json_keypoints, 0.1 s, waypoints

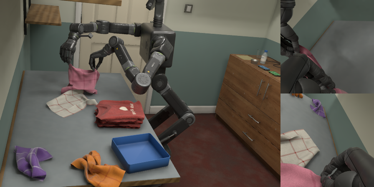R 588 161 184, 6 13 -99, 42 90 15, 0, tips 20 52 120, 21 63 127, 4 44 123, -13 48 122, -28 50 109. L 429 169 156, 8 -4 -100, -92 39 -9, 0, tips 16 -40 125, 21 -54 127, 4 -50 126, -13 -47 122, -28 -49 109. Base. Camera 636 1921 784, -26 -88 -40, -96 23 13
{"right": {"points": [580.2, 144.7, 303.0, 583.6, 151.7, 182.9, 592.0, 169.6, 185.8], "thumb": [19.7, 52.0, 120.5], "index": [21.2, 62.5, 126.8], "middle": [4.2, 44.3, 122.5], "ring": [-12.5, 47.6, 121.8], "little": [-27.5, 49.8, 109.3]}, "left": {"points": [419.2, 173.6, 275.6, 419.8, 173.2, 155.2, 438.1, 165.4, 157.0], "thumb": [16.0, -39.7, 125.3], "index": [21.1, -54.0, 126.7], "middle": [4.0, -50.1, 125.7], "ring": [-12.7, -47.3, 122.0], "little": [-27.6, -48.9, 109.1]}, "base": [0.0, 0.0, 0.000]}

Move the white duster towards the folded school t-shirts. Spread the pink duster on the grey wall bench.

{"right": {"points": [580.6, 99.0, 256.8, 585.0, 108.8, 136.9, 593.3, 126.6, 140.3], "thumb": [17.7, 62.0, 115.1], "index": [20.4, 46.0, 121.1], "middle": [4.3, 43.6, 122.0], "ring": [-12.6, 47.6, 121.8], "little": [-27.5, 49.7, 109.3]}, "left": {"points": [418.1, 134.5, 238.1, 419.4, 134.0, 117.7, 438.3, 125.3, 119.8], "thumb": [18.0, -65.2, 114.6], "index": [19.7, -38.2, 120.8], "middle": [4.9, -43.9, 123.1], "ring": [-12.6, -48.1, 122.0], "little": [-27.2, -49.8, 109.0]}}
